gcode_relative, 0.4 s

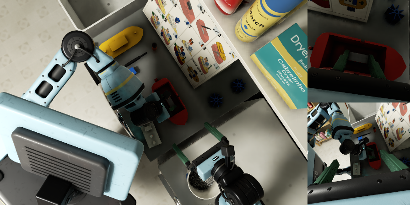R 458 -144 317, 5 80 -60, 97 -18 -16, 110. L 514 -13 33, 57 -13 -81, -22 -98 0, 49. Base. Camera 405 -33 1069, 5 6 -100, 73 -69 0

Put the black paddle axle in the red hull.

T2 G91 G1 X0.0 Y0.0 Z0.0 A0.0 B0.0 C0.0 S64.2
